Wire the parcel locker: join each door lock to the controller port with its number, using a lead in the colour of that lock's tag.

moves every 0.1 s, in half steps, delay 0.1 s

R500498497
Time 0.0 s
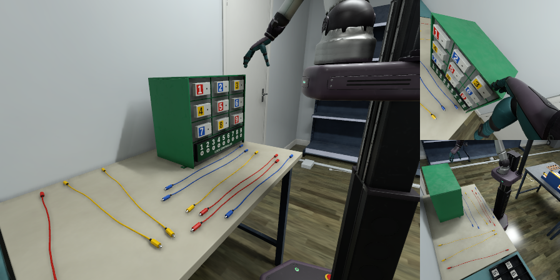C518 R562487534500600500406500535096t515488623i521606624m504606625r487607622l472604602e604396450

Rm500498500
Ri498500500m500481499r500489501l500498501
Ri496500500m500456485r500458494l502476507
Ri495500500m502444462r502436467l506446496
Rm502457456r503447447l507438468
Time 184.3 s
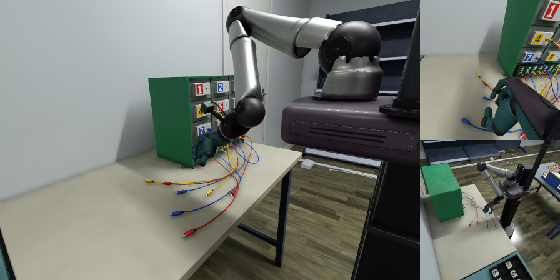C518 R485567393452586482461497592011t518529606i517566608m507543574r490540566l478539559e525462437

R452610430499462502500
R476590431499470502500
R509568433499478502500
R538546434500486500500e472574475
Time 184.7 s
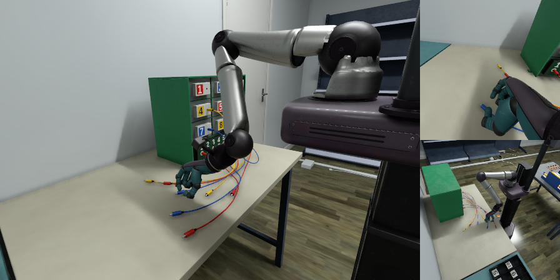C518 R475586381457586472441497581011t518529606i517566608m507543574r490540566l478539559e514478432

R557530438
R565520444
R560514452
R549508463
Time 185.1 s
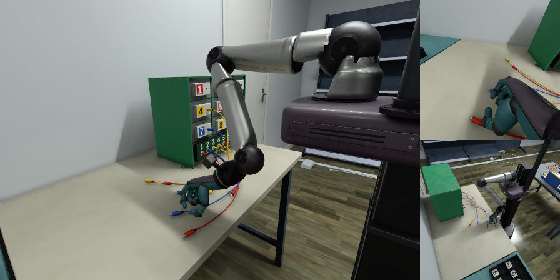C518 R482592370459586469436497577011t518529606i517566608m507543574r490540566l478539559e510490427

R534504473
hold
hold
hold
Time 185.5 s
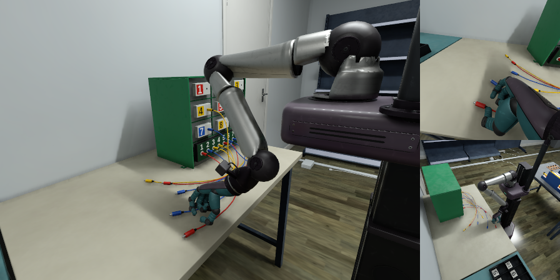C518 R488594365459586469436497577011t518529606i517566608m507543574r490540566l478539559e508496424

hold
hold
hold
R503500502
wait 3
R491508499500502500500
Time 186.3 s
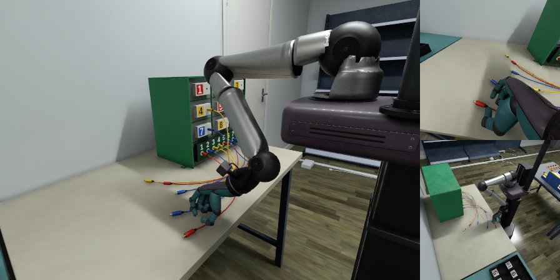C518 R489594365459586469436497577011t518529606i517566608m507543574r490540566l478539559e508496424

R482518494
R471530492502504501500
R471536492502504501500
R477538494
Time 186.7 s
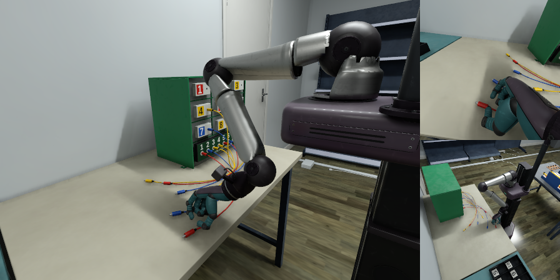C518 R485597364458586470437496578011t518529606i517566608m507543574r490540566l478539559e507498423

R488536496499504502500
R494530498
R500524500
R502518501500500500500
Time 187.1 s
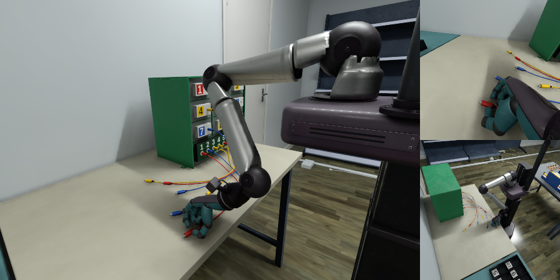C518 R483603363457585471439496579011t518529606i517566608m507543574r490540566l478539559e506503421

R503516500
hold
Rt499499501
Rt499504501i500495500
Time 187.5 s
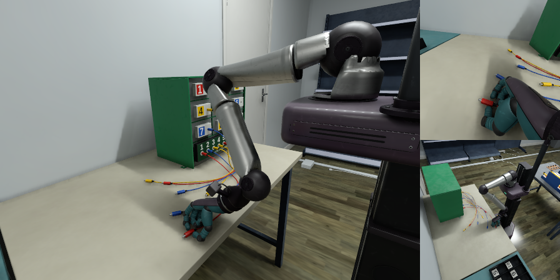C518 R483605363457585471439496579010t518529605i517566608m507543574r490540566l478539559e506505420

hold
hold
Ri501495500
hold
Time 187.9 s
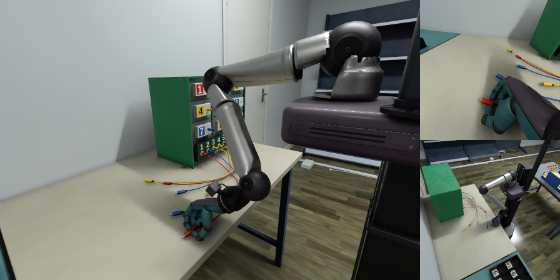C518 R483605363457586471439497579005t519533605i518561607m507543574r490540566l478539559e506504420

Rt499501501i501496500
Rt499498501i499500500
Rt499502500i500497499m500500499r500500499l501500499
Rt499506498i501493497m500500497r500500497l501500497
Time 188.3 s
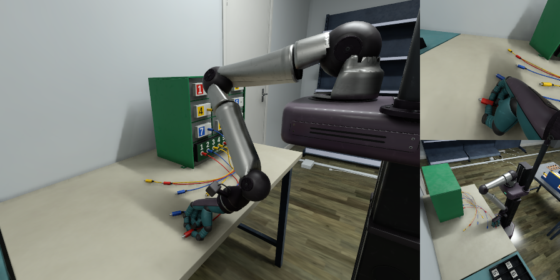C518 R483605363457586471439497579003t519533605i518558607m507543574r490540566l478539559e506505420

Rt500509497i502491496
Rm500500497r500500497
R502504501m500500497r500500497l501501498
Rt499508497i501492496m500500497l501501498
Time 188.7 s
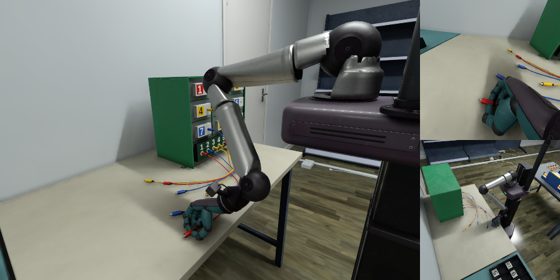C518 R483605363457586471439497579001t519535605i519557607m507543570r490540562l479539556e506505420

Rm500500497r500500497l500501498
Rm500500497r500500497l500500498
hold
Rm500500497r500501497l500501498
R502498501
R502484501
R500470503m500501499r500501499l500501498
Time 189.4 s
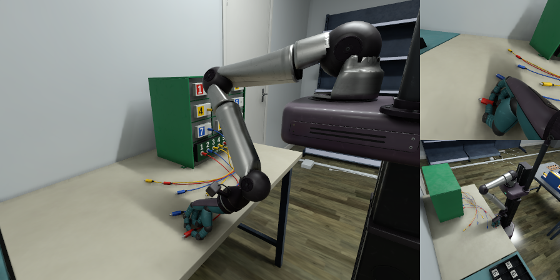C518 R483605363457586471439497579000t519535605i519557607m507543564r490541558l478541552e506505420

R500454503t500506497i501493497m500501499
R500438507t500504498i500496498r500501499
R495418514t500503499i500496499m500501499r499501499
R493396530500502500500m500501500e523404544
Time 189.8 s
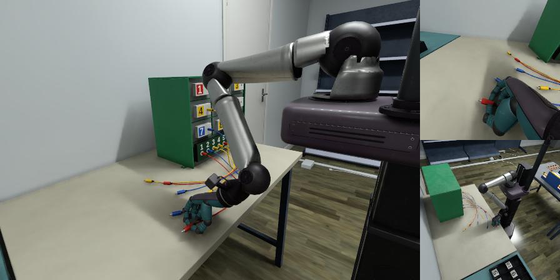C518 R483599364457586471439496579001t518535605i519557607m507544563r490542557l478542551e506500422

R496376556501504498500l500500501
R505366582502510497500r500501500
R516362605502516497500
R527366616502526497500
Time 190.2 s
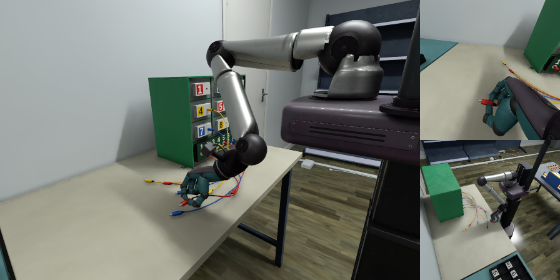C518 R481581371457586472441497580002t518534606i518557608m507545563r490542556l478542551e512481430

R540372625502536497500e625342546
R550380630504546495500e634350530
R560388632504556495500t501504498i501495497e640356515
R566392634504562495500t501505497e644360495
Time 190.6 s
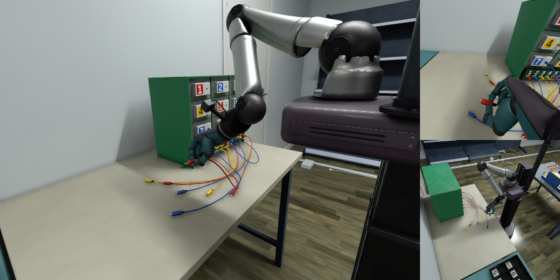C518 R486560391455587481456497590002t518534606i518557608m507545563r490543556l478542551e530455438

R569396634502566494500t501506497i501494496e649362472
R571398635501568496500t501507496i501493496e653364448
R571398635501568496500t501508496i502492496l501500499e651370424
R569398636501568496500t501507497i501493497m500500499e642382405
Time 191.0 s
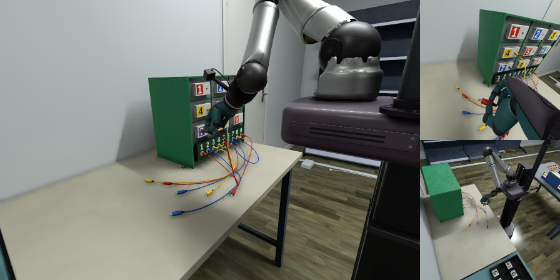C518 R497543414454589498490496599002t518534606i519557607m507545563r490543556l478542551e555432435

R568400638501568496500t501506497i501494497e625400395
R564406640500570500500t500503499i500497499e599424401
R560412642500570503500e573448419
R550426642503566507500m500500501l500500501
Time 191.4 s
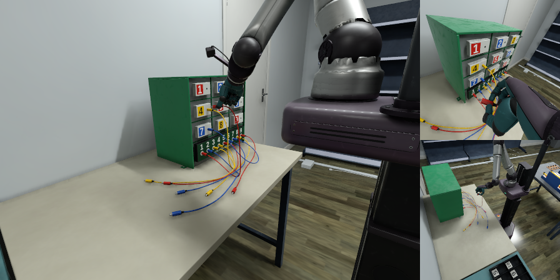C518 R508527437459590516527496596002t518534606i518557608m507545562r490543556l478542551e576415420

R534440641506560509500i501496498
R515460629507548510500
R491476615507536507500t501504498
R469488594505524506500
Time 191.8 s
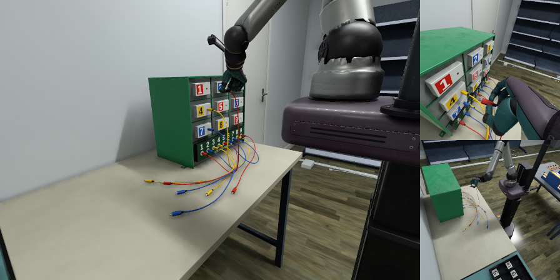C518 R514516460463587531559496581002t518534606i519557608m507545563r490543556l478542551e582412415

R454496578
R449502560503508502500e469540557
R457504543e473534547
R468504527
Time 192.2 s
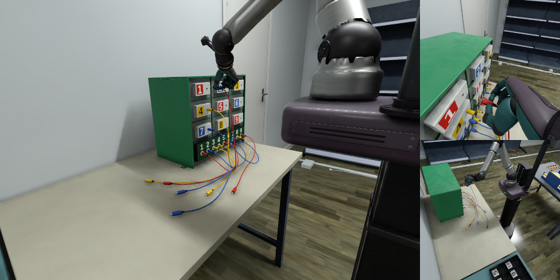C518 R508515475464586536567497574002t519534606i519557608m507545563r490543556l478542551e578417424

hold
hold
hold
hold
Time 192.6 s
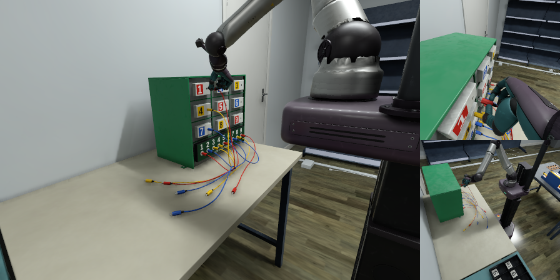C518 R504516478464586537568496574002t519534606i519557608m507545563r490543556l478542551e575421428

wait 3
R502498497
hold
hold
R493498503
R485500507
R481500509
R484500508
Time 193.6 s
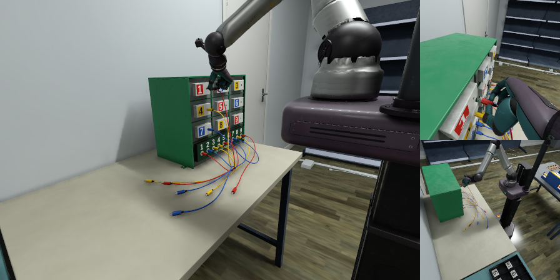C518 R503515479464586537568496574002t519534606i519557608m507545563r490543556l478542551e574421428

R490498507
R494498508
R495496506
R494496508
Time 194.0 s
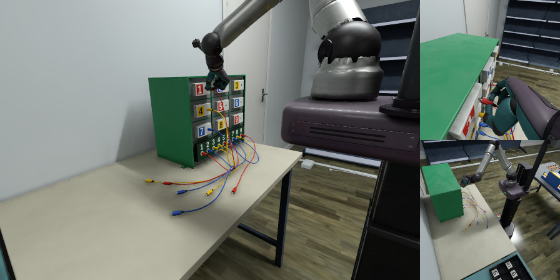C518 R501516480464586537568496574002t518534606i519557608m507545563r490543556l478542551e573422430

R495496506t501505498i501495497
Rt501504498i501496497
Rt500503499i500496498
hold
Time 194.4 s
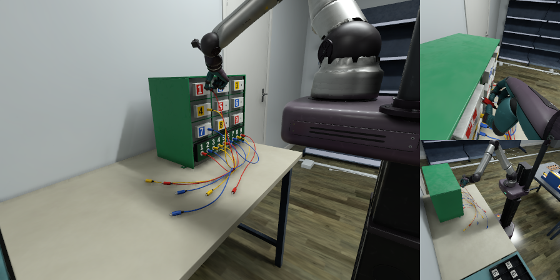C518 R500515481464586537568496574002t518534606i519557608m507545563r490543556l478542551e572423430

hold
hold
Rt501503498
R505498496
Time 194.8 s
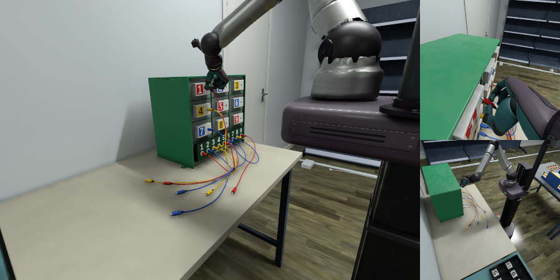C518 R500515481464586537568496574002t518534606i518557608m507545563r490543556l478542551e573423430

R511498491
R518498486
R521498481
R520498482
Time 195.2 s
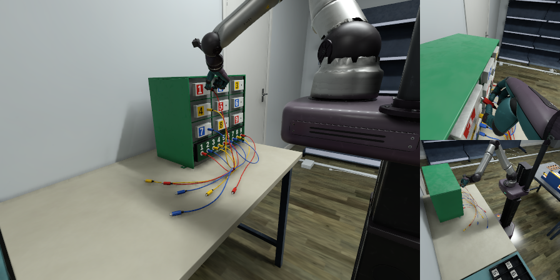C518 R501515481464585537568496574002t519534606i518557608m507545563r490543556l478542551e573422429

hold
hold
R504500498
hold
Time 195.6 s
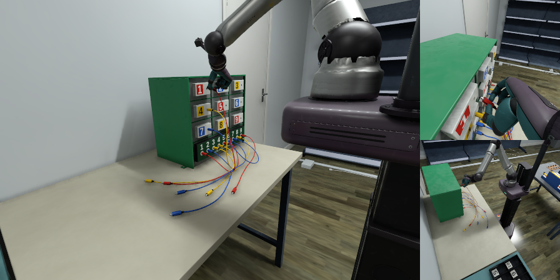C518 R503515479464586537568496574002t519534606i518557608m507545563r490543556l478542551e574420428

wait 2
R518496486
R533492472
R550490455
R558492443e535466451
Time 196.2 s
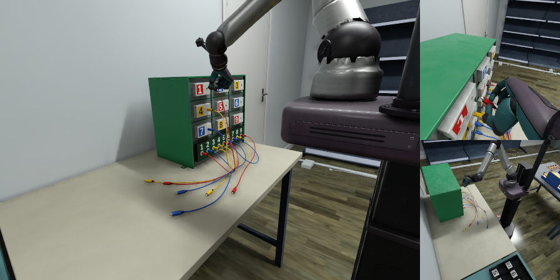C518 R505515477464586537568496574002t519534606i518557608m507545563r490543556l478542551e576419426

R551500429500498500500e526470454
R538514416
R510532401498496499500
R485550388498494499500
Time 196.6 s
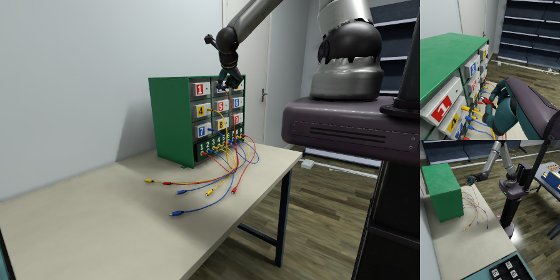C518 R513515467464585537567496574002t519534606i518557608m507545563r490543556l478542551e580414419

R466564379498492499500
R457570375500492500500e398548552
R452572374500492500500e380562554
R451572373500492500500e364572545
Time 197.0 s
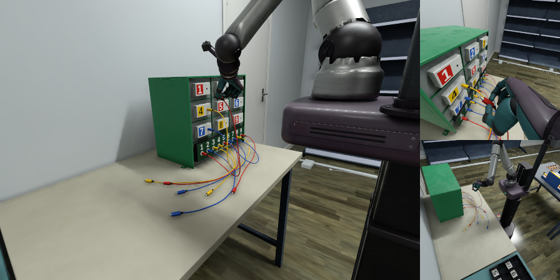C518 R509524448463586536564496576002t519534606i518557608m507545563r490543556l478542551e569417423

R445574379500492500500e352580531
R437576386500492500500e346588515
R424578396500492500500
R413580408500492500500
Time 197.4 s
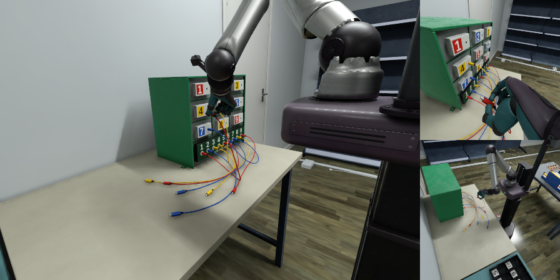C518 R500536429461586534561496579002t519534606i518557608m507545563r490543556l478542551e546430429

R400580423499492502500
R391580439497492500500
R382578455498492499500i501496497e402594469
R379576467500492500500t500505498i501495497e415592468
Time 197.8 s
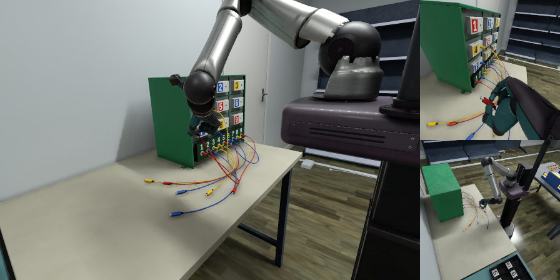C518 R484549415460586532558496582002t519534606i518557608m507545563r490543556l478542551e524445426

R374576473500492500500i501494496
R373576478499492502500t500507497i502493496
R373574478499490502500t500508496i502492495
R372574479t500509496i502491495m500500499
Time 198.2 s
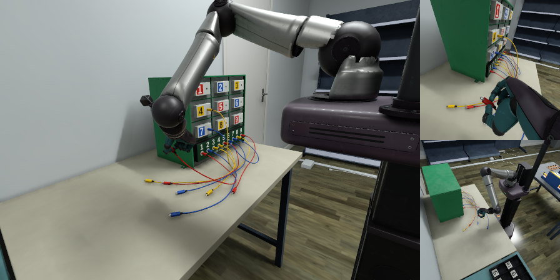C518 R463562410459586530554496584002t519534606i519557608m507545563r490543556l478542551e510460420

R372572479499492502500l500500499
R371572481499492502500t501509496i501490495
R371572481499490502500
R372572479
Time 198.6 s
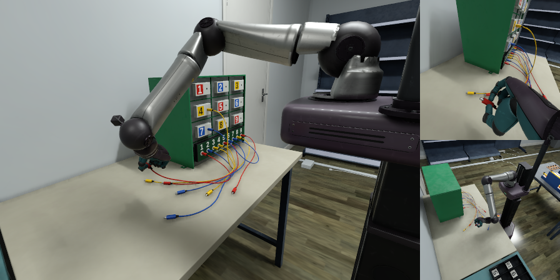C518 R442574407458586529551496586002t518534606i519557608m507545562r490543556l478542551e501474411

R376570480500492503500
R385566481502492501500
R405562485
R424560489499494502500
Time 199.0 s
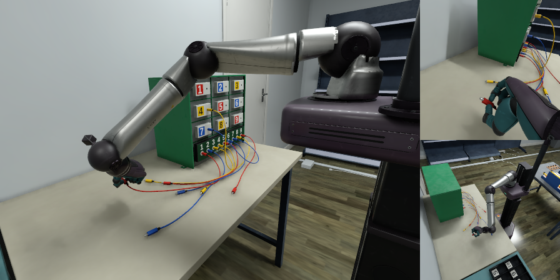C518 R421586403457586527547496588002t518534606i519557608m507545562r490543556l478542550e494491398

R450562494
R472562497
R488556499
R497544500t500508496i501492495
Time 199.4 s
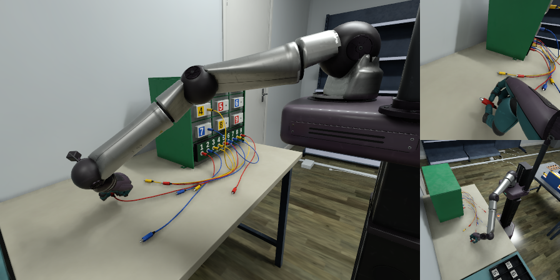C518 R411597402456586526545496589002t519534606i519557608m507545562r490543556l478542550e493506386

R502534501t500505497i501495497
R503526502t500503498i501497498
R504516501502500501500t500501500i500499500
Rt500499500i500501500
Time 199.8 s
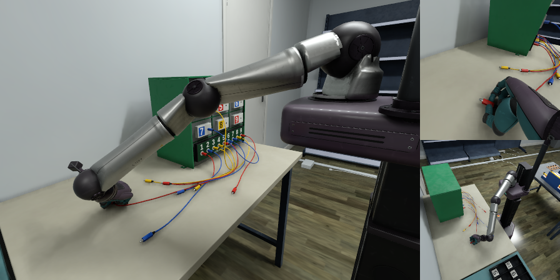C518 R410604402456586525545497589002t518534606i519557608m507545562r490543556l478542550e495514381

Rt500496501i499503500
Rt500494501i499505500
Rt499492501i499509500m500499505r500498503l501498503
Rt498492501i499508499m500498507r500499503l500499503
